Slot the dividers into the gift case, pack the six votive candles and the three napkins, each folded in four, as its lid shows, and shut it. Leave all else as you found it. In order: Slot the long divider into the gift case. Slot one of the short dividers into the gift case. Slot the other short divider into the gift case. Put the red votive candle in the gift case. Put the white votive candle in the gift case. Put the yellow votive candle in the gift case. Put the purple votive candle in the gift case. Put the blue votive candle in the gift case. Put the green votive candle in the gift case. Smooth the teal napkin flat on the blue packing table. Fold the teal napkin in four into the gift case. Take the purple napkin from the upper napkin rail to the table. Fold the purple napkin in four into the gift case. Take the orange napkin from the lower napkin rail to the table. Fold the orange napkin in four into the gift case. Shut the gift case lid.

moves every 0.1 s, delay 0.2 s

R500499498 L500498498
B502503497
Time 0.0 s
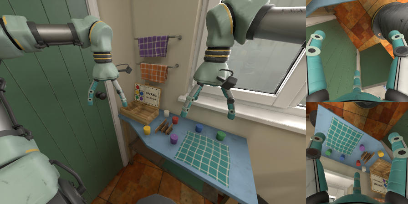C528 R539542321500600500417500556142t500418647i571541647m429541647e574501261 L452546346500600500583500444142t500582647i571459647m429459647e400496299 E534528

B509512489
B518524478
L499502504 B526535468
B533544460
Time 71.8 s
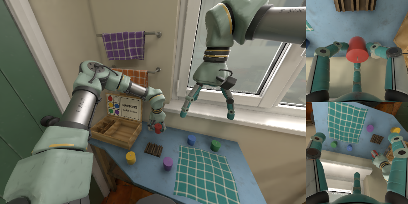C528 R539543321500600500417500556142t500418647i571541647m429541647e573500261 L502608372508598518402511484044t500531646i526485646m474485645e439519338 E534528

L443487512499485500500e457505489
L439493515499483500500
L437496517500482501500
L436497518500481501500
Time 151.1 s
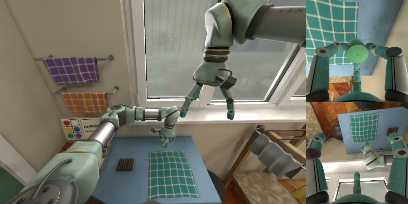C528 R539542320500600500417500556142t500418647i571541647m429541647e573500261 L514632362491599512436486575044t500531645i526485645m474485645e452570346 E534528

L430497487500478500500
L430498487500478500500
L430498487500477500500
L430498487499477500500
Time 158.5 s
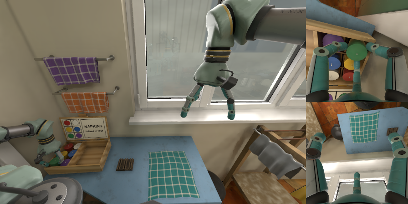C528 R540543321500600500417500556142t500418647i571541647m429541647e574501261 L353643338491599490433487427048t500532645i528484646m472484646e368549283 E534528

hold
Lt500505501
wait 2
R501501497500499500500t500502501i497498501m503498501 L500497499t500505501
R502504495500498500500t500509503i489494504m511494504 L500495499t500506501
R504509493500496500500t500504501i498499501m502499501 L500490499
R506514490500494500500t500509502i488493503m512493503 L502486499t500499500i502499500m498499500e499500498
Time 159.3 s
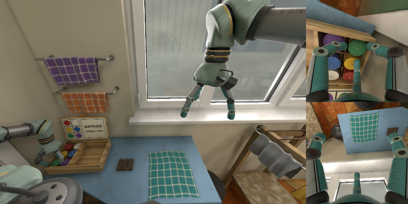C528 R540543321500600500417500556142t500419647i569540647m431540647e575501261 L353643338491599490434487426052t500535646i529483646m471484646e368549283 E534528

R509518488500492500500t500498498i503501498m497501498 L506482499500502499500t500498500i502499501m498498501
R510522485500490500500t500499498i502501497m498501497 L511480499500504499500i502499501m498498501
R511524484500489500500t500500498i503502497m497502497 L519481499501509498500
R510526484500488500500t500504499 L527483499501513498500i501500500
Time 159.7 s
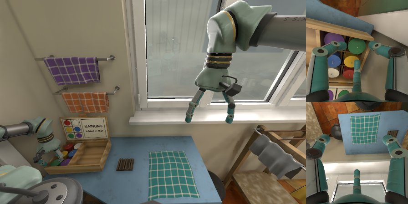C528 R541547319500600500414500552127t500427649i561535650m439535650e579503261 L353640338491599490433487427055t500537646i530482646m470483646e368548282 E534528

R510526484500488500500i497499499m503499499 L535487498502518497500m499500500
R510526484500489500500t500506501i492496502m508496502 L542489498502521496500
R511525484500489500500t500502500i498499500m502499500 L546490498503524496500
R511525484500489501500t500503501i495497501m505497501 L548490498503525495500
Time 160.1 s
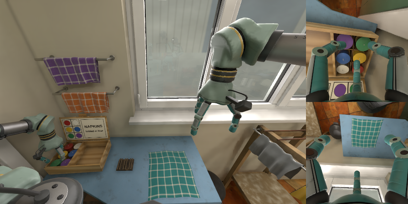C528 R544555315500600499409500541129t500428647i563537647m437537647e587507259 L360635338492599492425489435056t500536646i531482647m469482647e367545279 E534528

R511525484500488501500t500512501i483490501m517490501 L549491497503525495500e500498498
R510526484500488501500t500502499i498499499m502499499 L550491497502525495500e500501500
R511526484500489500500t500500499i501500499m499500499 L551492497502525496500
R510526484500489500500t500498499i500500499m500500499 L552493497502525496500
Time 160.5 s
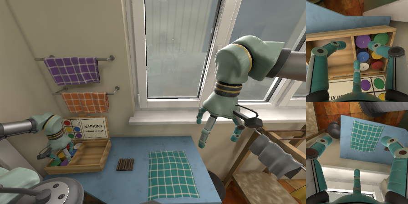C528 R547563310500600500404500529112t500434648i554532648m446532648e594512258 L374633338495600497410494456057t500536646i531482647m468482647e367543277 E534528

R511526484500489500500t500511501i484490499m516490499 L554494496501525497500
R511526484500488500500t500505499i498499499m502499499 L556496495501525498500
R511525484500489500500t500509500i494497500m506497500 L558497494500525499500
R511525484500489500500t500500499i506503499m494503499 L560498494500525499500
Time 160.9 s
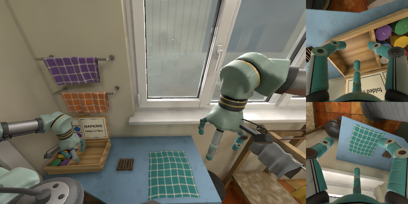C528 R551572305500600500401500516093t500441648i545526647m455526647e602518255 L393630338499600500401499485057t500536646i532482647m468482647e367543279 E534528

R510525484500489500500 L561498494500526499500
R510526484501488500500t500500499i502501500m498501500 L561498494500526499500
R511526484500488500500t500502500 L560498494500526500500
R511526484500488500500t500504500i497498500m503498500 L560499494500525500500
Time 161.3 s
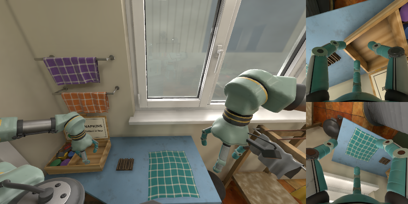C528 R554579301500600500400500505097t500443647i548528647m452528647e605521254 L408630336499600500400499509057t500536646i532482647m468482647e369544285 E534528

R511526484500489500500t500506500i493496500m507496500 L561499494500525500500
R510526484500489500500t500503500i498499500m502499500 L561499494500525499500
R510526484500489500500t500504500i493496500m507496500 L561498494500526499500
R510526484500489500500t500513499i483490497m517490497 L561498494501526500500
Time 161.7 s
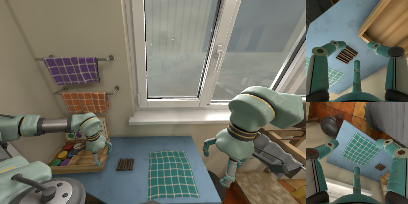C528 R557589296500600500400500491088t500448646i545526647m455526647e611528250 L429630335499600500408499539057t500536646i532482647m468482647e375550300 E534528

R511525484500489500500t500503500i496498500m504498500 L561498494500526500500
R511525484500488500500t500510499i491495498m509495498 L561499493500525500500
R511525484500488500500t500497501i506504501m494504501 L561499494500525500500e543530548
R510526484500488500500t500499501i503502501m497502501 L561498494500525499500e548526546
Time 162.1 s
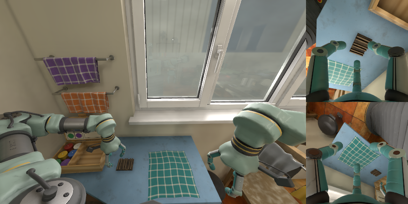C528 R560597292500600500402500479068t500455646i535520646m465520646e615532247 L448630333499600500422500563057t500536646i532482647m468482647e384559315 E534528

R510526484500489500500 L561498494500526500500e554522546
R510526484500489500500t500501500i499499500m501499500 L560498494500526500500
R511526484501489500500t500505499i493496499m507496499 L560499491500526500500
R511526484501488500500t500504500i497498500m503498500 L560499488501526500500t500499500i499501500m502501500
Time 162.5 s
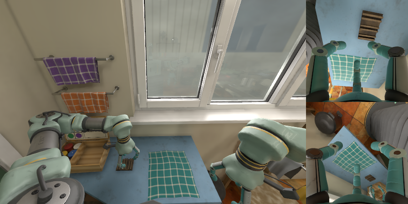C528 R563605287500600500406500467073t500455647i538522647m462522647e619537244 L467630332500600500442500581057t500536646i532482647m468482647e399567329 E534528

R511525484500488500500t500506499i493496499m507496499 L559499482500525500500i499500500m501500500
R510525484500488500500t500513497i486492496m514492496 L558499477501525500500
R510525484500489500500t500503500i497498500m503498500 L557500472500525500500
R510526484500489500500t500507499i492496498m508496498 L556500468500526499500
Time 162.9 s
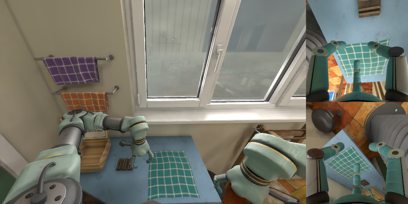C528 R566613284500600500410500457062t500460646i533519646m467519646e621541241 L483630329500600500463500593055t500536646i531482647m469482647e414570337 E534528

R510526484500489500500t500497501i505503502m495503502 L556500465500526499500
R510526484500489500500t500498501 L556500464500526499500
R510525485500489500500 L556500464500526500500
R509523486500490500500t500499501 L555500465500525500500
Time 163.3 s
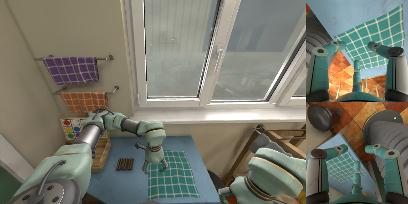C528 R569621279500600500416500446044t500468645i525515645m475515645e624545238 L500630320500600500490500599055t500535646i531482646m470482647e435573344 E534528

R508519488501491500500 L550500468500523500500
R506515490500493500500 L544500471500520500500
L534500477500516499500
R501504496 L524499483500511499500
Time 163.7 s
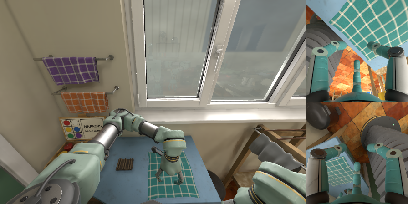C528 R572629275500600500422500437054t500465647i530518646m470518646e626550235 L517631310500600500517500599055t500535646i531482647m470482647e458574346 E534528

L514499490500507499500
hold
hold
hold
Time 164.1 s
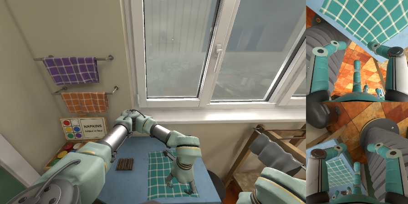C528 R573631274500600500425500434054t500465647i530518646m470518646e626551233 L527631304500600500532500595055t500535646i531482646m470482647e470574344 E534528

hold
hold
hold
R499498499 L498499500
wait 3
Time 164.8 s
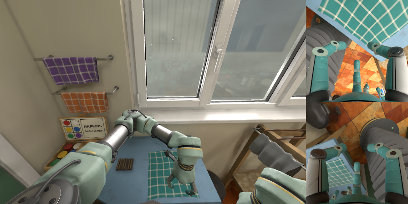C528 R573631274500600500425500434054t500465647i530518646m470518646e626551233 L527631304500600500532500595055t500535646i531482647m470482647e470574344 E534528

hold
L499499499 B500499503
B500497512
B501493526
B502489540
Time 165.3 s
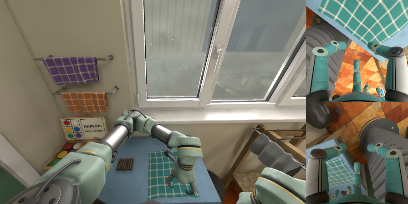C528 R573631273500600500425500434054t500465647i530518646m470518646e627551234 L527631304500600500533500595055t500535646i531482647m470482647e469574344 E534528

B503486553
B503483563
B504481571
B504479577
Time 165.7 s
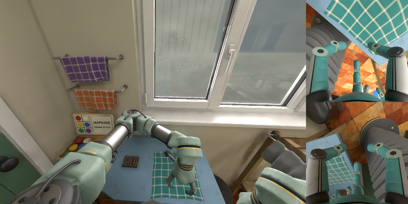C528 R573631274500600500425500434054t500465647i530518646m470518646e627551236 L527631304500600500532500595055t500535646i531482646m470482647e468574343 E534528

B505479580
B504479580
B504480577
B504481571
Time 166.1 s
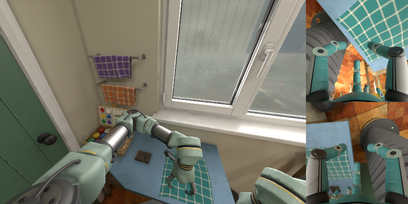C528 R573631274500600500425500434054t500465647i530518646m470518646e627551237 L527631304500600500532500595055t500535646i531482647m470482647e467574343 E534528

B504483563
B503486553
B502489541
R498498499 B501493527
